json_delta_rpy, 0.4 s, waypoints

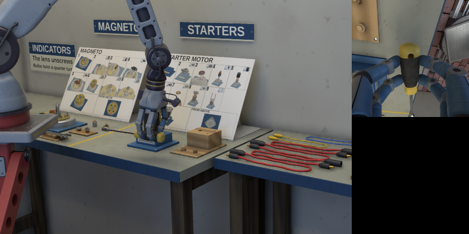R 471 -357 85, 7 15 -99, -94 33 -1, 25, tips 19 -21 146, 18 20 145, -18 19 146, -18 -19 146. Base. Camera -1269 -725 573, 96 16 -24, 15 -99 -4

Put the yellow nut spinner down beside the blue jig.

{"arm": {"position": {"x": -1.0, "y": -17.0, "z": -48.9}, "rotation": {"roll": -3.5, "pitch": 2.4, "yaw": -6.6}, "grip": 0.09, "thumb": {"thumb_x": -0.1, "thumb_y": 31.0, "thumb_z": -15.0}, "index": {"index_x": -1.0, "index_y": -45.0, "index_z": -31.0}, "middle": {"middle_x": -1.0, "middle_y": -42.0, "middle_z": -25.0}, "ring": {"ring_x": -1.0, "ring_y": 43.0, "ring_z": -27.0}}, "base": {"forward": -0.1, "left": -0.1, "turn_left": 0.0}}
